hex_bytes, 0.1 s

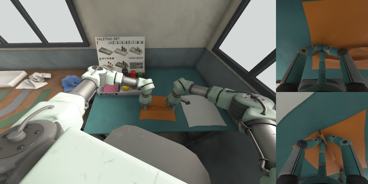R 259 637 386, 0 100 1, -87 1 -49, 10, tips 0 -10 147, 17 10 146, -8 5 147. L 53 637 386, 0 100 1, 88 0 48, 4, tips 0 10 146, 10 -3 146, -9 -4 145. Base. Head 22 50. Camera 652, 0 77 64, 100 0 0

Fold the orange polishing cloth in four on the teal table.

800800800800800800F9E8008008007DA7E97F1800800800800800800800800800FFF800800800800800800800800800800800800800800
